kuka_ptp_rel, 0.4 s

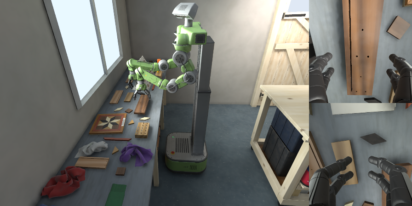R joints -12 0 69 37 49 -133 -112, 544 -98 924, 0 0 -100, -99 11 0, 34, tips 19 -25 147, 18 25 146, -18 25 146, -18 -25 147. L joints -15 -28 70 72 62 -151 -104, 426 109 916, 0 0 -100, 100 -1 0, 122, tips 19 69 147, 18 -69 147, -18 -69 147, -18 70 146. Torso joints 741. Base. Camera 114 1541 1729, 12 -85 -51, -99 -11 -5

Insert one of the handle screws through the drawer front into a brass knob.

R: GRIP(34.2)
L: PTP_REL {A1 0.15, A2 -0.23, A3 0.67, A4 -0.33, A5 0.30, A6 -0.35, A7 0.63}
L: GRIP(118.8)
L: SET_thumb({thumb_x 0.0, thumb_y -2.9, thumb_z 0.0})
L: SET_index({index_x 0.0, index_y 2.5, index_z 0.1})
L: SET_middle({middle_x 0.0, middle_y 2.5, middle_z 0.1})
L: SET_ring({ring_x 0.0, ring_y -2.9, ring_z -0.1})
